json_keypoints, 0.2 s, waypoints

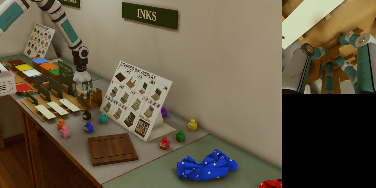R 563 118 925, 0 0 -100, 100 5 0, 23, tips 0 -18 147, 45 -14 147, 12 16 147, -12 16 147, -45 -14 147. Base. Camera -112 -1412 1617, 53 75 -38, 82 -57 0
{"arm": {"points": [563.5, 117.9, 1045.1, 541.8, 117.1, 925.2, 584.6, 119.4, 925.1], "thumb": [0.0, -18.0, 146.5], "index": [44.8, -14.4, 146.6], "middle": [12.0, 16.2, 146.8], "ring": [-12.0, 16.2, 146.8], "little": [-44.8, -14.4, 146.6]}, "base": [0.0, 0.0, 0.000]}

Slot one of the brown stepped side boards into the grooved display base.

{"arm": {"points": [563.7, 118.0, 1045.1, 548.6, 117.5, 925.2, 578.0, 119.0, 925.1], "thumb": [0.0, -8.9, 146.5], "index": [37.8, -11.9, 147.6], "middle": [8.0, 11.2, 146.8], "ring": [-8.0, 11.2, 146.8], "little": [-37.8, -11.9, 147.6]}, "base": [0.0, 0.1, 0.000]}
